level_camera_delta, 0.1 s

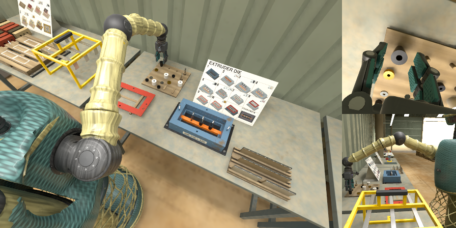R -36 787 1076, 0 100 0, 90 0 -44, 53. Base. Camera 863, 4 82 57, 100 -5 0

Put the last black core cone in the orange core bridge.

R500514499500500500500 B500500500
